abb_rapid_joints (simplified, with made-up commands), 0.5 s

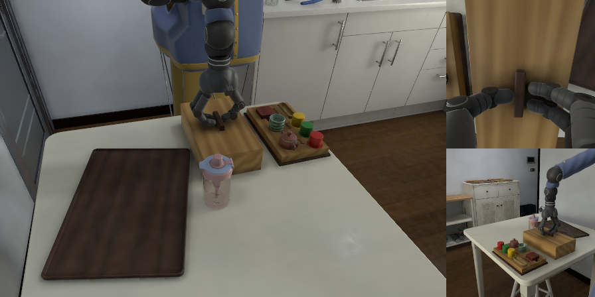R joints 126 37 -125 126 -64 15 -93, 620 -181 88, 1 0 -100, -5 -100 0, 21, tips 0 -23 158, 15 21 160, -15 21 160. Torso joints 503. Camera 1389 -462 636, -73 29 -62, 34 94 3
MoveAbsJ [125.9,36.8,-125.3,126.1,-63.8,15.2,-93.3], v10, fine, tool0;
g_MoveTo 21.3;
Set_thumb [0.0,-22.5,158.3];
Set_index [15.2,21.2,160.1];
Set_middle [-15.2,21.4,159.7];
Set_torso [503.0];

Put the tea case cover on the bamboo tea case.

MoveAbsJ [125.5,36.9,-125.4,126.2,-63.7,14.6,-93.3], v10, fine, tool0;
g_MoveTo 0.0;
Set_thumb [0.0,-9.1,152.2];
Set_index [15.2,10.8,154.9];
Set_middle [-15.2,10.5,155.0];
